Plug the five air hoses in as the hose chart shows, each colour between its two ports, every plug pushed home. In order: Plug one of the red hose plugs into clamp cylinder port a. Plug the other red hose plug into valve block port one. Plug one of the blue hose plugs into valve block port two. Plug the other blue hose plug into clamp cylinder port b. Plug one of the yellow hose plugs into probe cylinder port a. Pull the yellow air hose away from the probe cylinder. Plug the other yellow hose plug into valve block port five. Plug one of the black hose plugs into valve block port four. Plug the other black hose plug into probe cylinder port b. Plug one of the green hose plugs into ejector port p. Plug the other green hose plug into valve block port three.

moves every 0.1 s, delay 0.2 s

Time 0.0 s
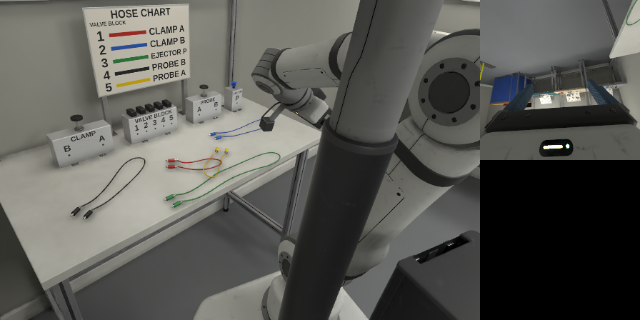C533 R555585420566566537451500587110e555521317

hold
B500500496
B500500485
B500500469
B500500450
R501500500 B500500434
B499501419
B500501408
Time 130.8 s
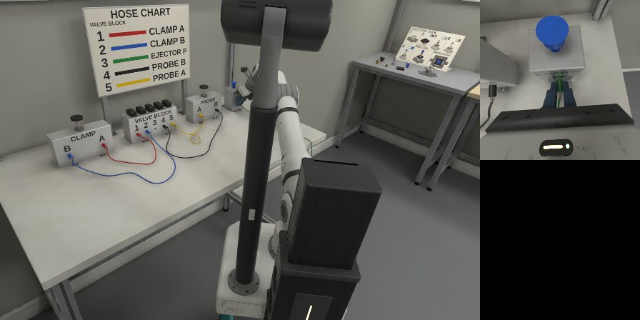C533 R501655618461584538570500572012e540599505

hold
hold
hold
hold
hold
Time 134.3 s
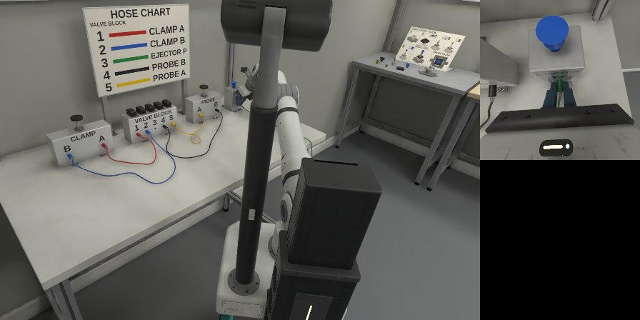C533 R501655618461584538570500572012e540599505

hold
hold
hold
hold
hold
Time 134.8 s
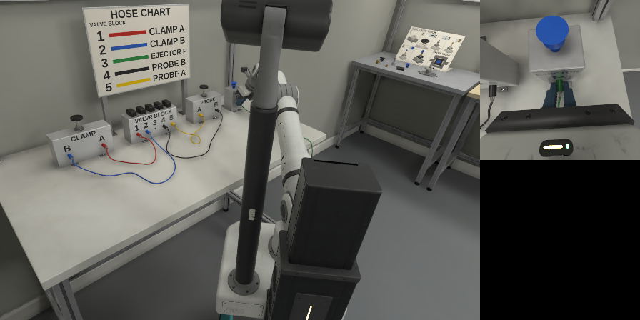C533 R501655618461584538570500572012e540599505

hold
hold
hold
hold
hold
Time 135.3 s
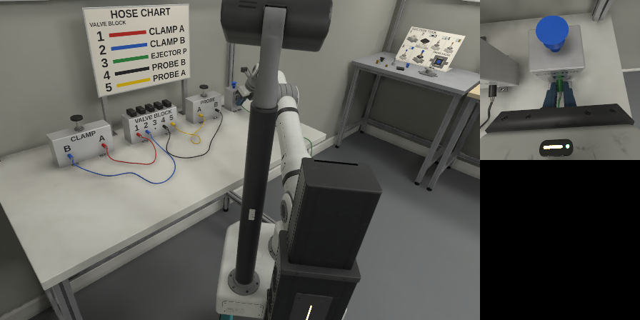C533 R501655618461584538570500572012e540599505

hold
hold
hold
hold
hold
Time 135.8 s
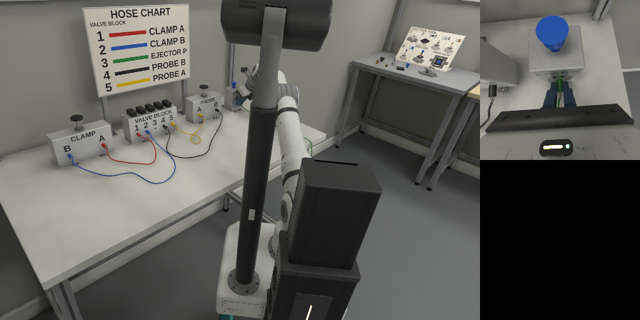C533 R501655618461584538570500572012e540599505

hold
hold
hold
hold
hold
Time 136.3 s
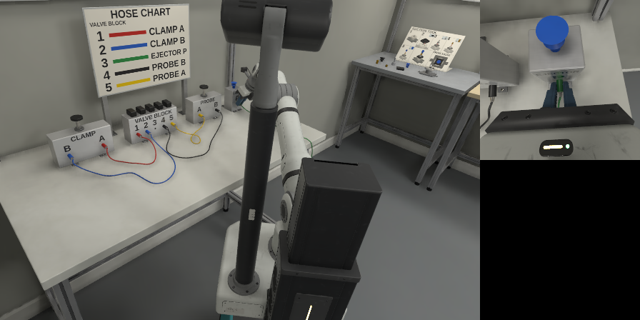C533 R501655618461584538570500572012e540599505

hold
hold
hold
hold
hold
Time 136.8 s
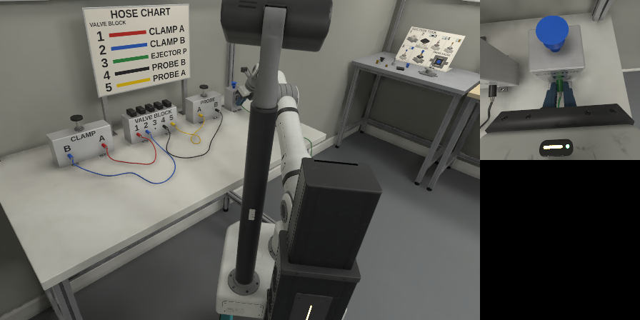C533 R501655618461584538570500572012e540599505

hold
hold
hold
hold
hold
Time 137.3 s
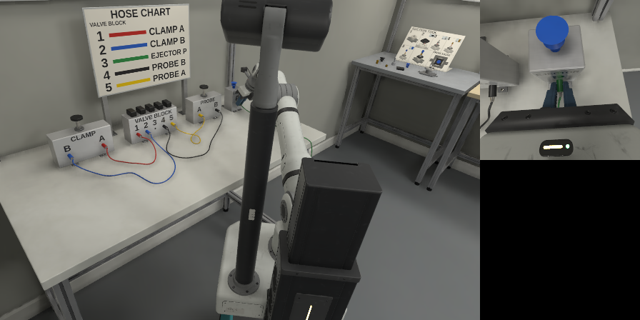C533 R501655618461584538570500572012e540599505

hold
hold
hold
hold
hold
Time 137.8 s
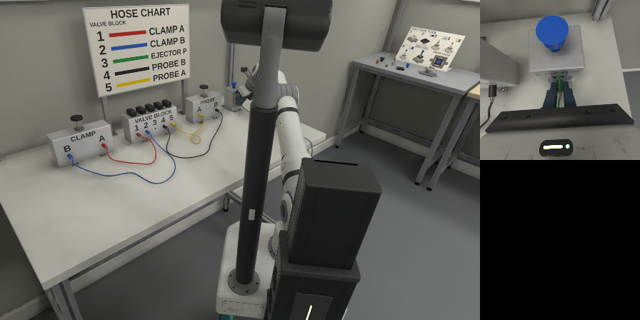C533 R501655618461584538570500572012e540599505

hold
hold
hold
hold
hold
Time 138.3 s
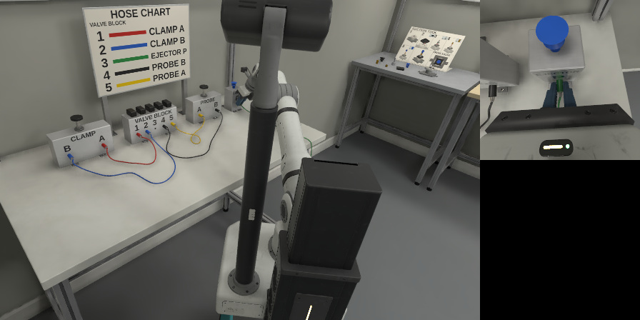C533 R501655618461584538570500572012e540599505

hold
hold
hold
hold
hold
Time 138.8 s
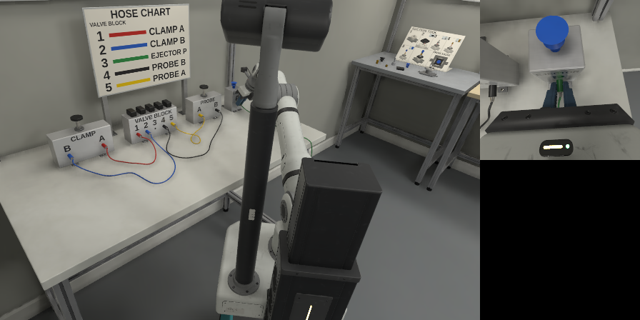C533 R501655618461584538570500572012e540599505

hold
hold
hold
hold
hold
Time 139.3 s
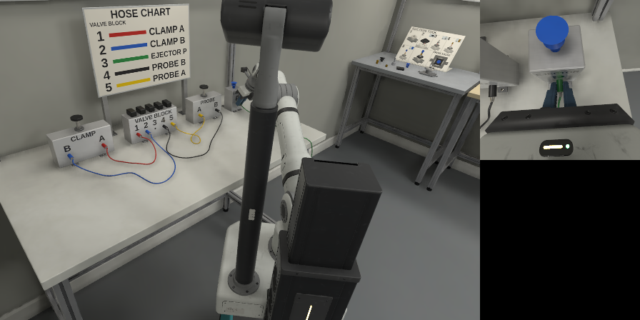C533 R501655618461584538570500572012e540599505

hold
hold
hold
hold
R502500499499500500516
